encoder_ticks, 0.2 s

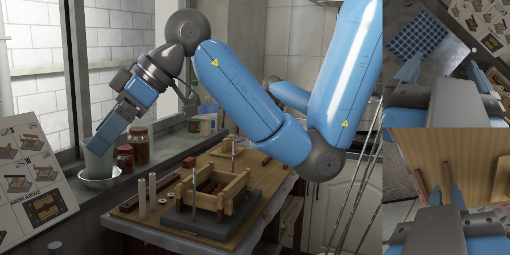R joints 34 4 100 0 -104 -121, 390 -418 106, 0 1 -100, 100 -5 0, 22. L joints 31 8 131 -1 -99 0, 475 465 335, 55 34 -76, 52 -85 0, 94. Torso joints 800. Base. Camera 97 915 496, 42 -88 -24, -90 -43 1
2433,2091,3185,2053,861,674,22,2402,2136,3538,2041,927,2049,94,800,0,0,2048

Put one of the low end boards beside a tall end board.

2477,2129,3095,2048,918,627,22,2402,2137,3538,2041,927,2049,94,800,0,0,2048
